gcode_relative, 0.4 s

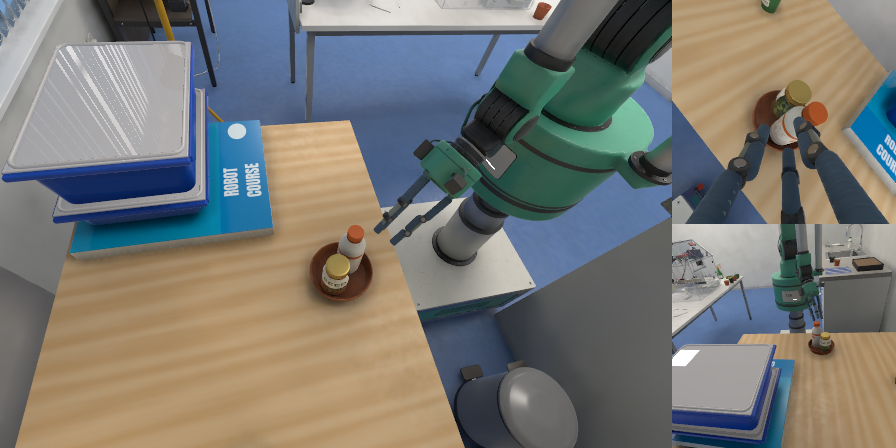R 519 202 156, 63 25 -73, 75 4 66, 37. Camera 746 496 690, -19 -51 -84, -97 21 10

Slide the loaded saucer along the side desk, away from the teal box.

G91 G1 X-19.9 Y24.2 Z-34.0 A8.8 B8.2 C-8.9 S24.4
